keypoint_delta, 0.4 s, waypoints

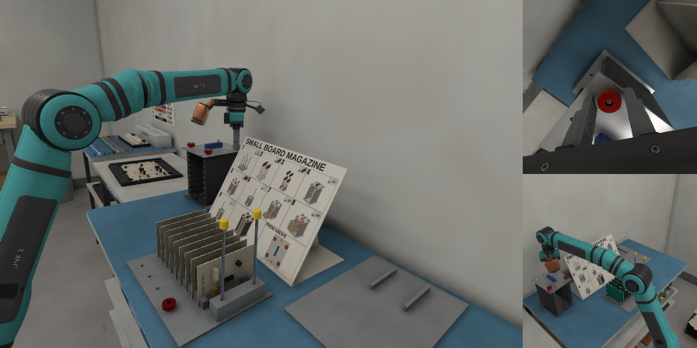R -81 246 1058, 0 100 0, 7 0 -100, 34. Base. Camera 463, 1 32 95, 100 -4 0

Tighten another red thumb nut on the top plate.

R499500500485500472518499528
